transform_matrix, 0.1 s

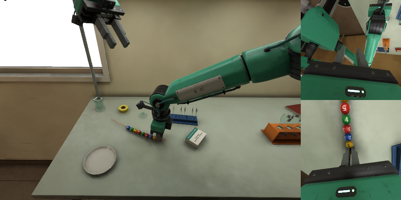R 551 -35 18, 0 0 -100, 95 -31 0, 4. L 527 87 414, -52 -50 -69, 78 -61 -14, 34. Base. Head 1 35. Camera 144 1 499, 82 1 -57, 1 -100 0
right matrix: 0.310 0.951 0.001 0.551 0.951 -0.310 -0.001 -0.035 -0.001 0.001 -1.000 0.018; gripper: 0.004
left matrix: 0.355 0.775 -0.522 0.527 0.613 -0.615 -0.497 0.087 -0.706 -0.144 -0.693 0.414; gripper: 0.034
base: 0.000 0.000 0.000
head: 0.010 0.605

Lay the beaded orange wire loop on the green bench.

right matrix: 0.310 0.951 0.001 0.550 0.951 -0.310 -0.001 -0.034 -0.001 0.001 -1.000 0.018; gripper: 0.018
left matrix: 0.355 0.775 -0.522 0.527 0.613 -0.615 -0.496 0.087 -0.706 -0.144 -0.694 0.414
head: 0.012 0.606
